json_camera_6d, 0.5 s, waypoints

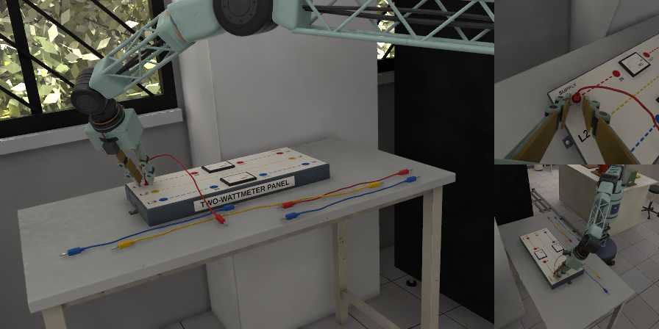R -308 35 1446, 21 63 75, 97 -2 -26, 30. Camera 521, -9 -95 -30
{"arm": {"position": [-0.308, 0.035, 1.446], "rotation": [0.146, -0.776, 0.613, 0.967, -0.020, -0.255], "gripper": 0.030}}

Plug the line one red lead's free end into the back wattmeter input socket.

{"arm": {"position": [-0.280, -0.001, 1.365], "rotation": [0.081, -0.627, 0.775, 0.974, -0.116, -0.196], "gripper": 0.030}}
